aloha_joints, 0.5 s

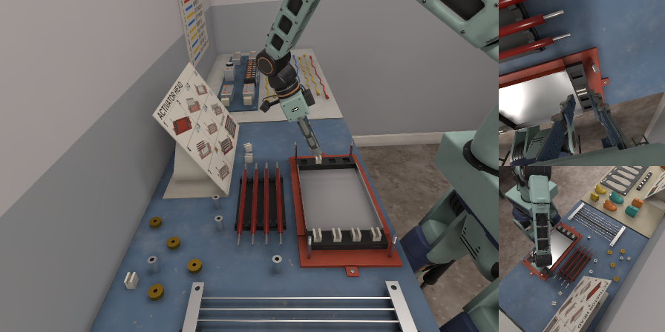R joints 19 48 -25 99 5 55 -42, 326 -309 86, -40 1 -92, -2 -100 0, 33. Torso joints 402. Base. Camera 451 459 564, 8 -82 -57, -100 -4 -8
[0.331, 0.838, -0.431, 1.729, 0.084, 0.954, -0.726, 0.24, 0.402, 0.000, 0.000, 0.000]

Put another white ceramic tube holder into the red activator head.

[0.398, 0.793, -0.348, 1.633, 0.225, 0.874, -0.716, 0.22, 0.402, 0.000, 0.000, 0.000]
